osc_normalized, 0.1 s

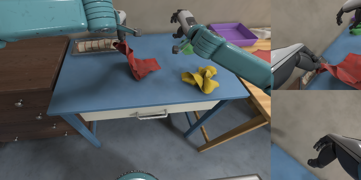R 706 -233 969, 72 6 -69, 69 4 73, 44, tips 15 17 124, 21 76 125, 4 76 125. L 638 -2 980, 30 -6 -95, -94 17 -31, 0, tips 15 -39 125, 20 -52 126, 4 -47 125. Base. Head -6 54. Camera 178 -7 1263, 58 -6 -81, -10 -99 0

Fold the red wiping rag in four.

[-0.011, 0.005, 0.052, 0.013, -0.094, 0.021, 0.09, 0.000, 0.000, 0.000, 0.000, 0.000, 0.000, 0.000, 0.000, 0.000, 0.042, 0.015, 0.119, -0.013, -0.054, -0.024, 1.00, 0.000, 0.000, 0.000, 0.000, 0.000, 0.000, 0.000, 0.000, 0.000, 0.000, 0.000, 0.000, 0.000, 0.000]
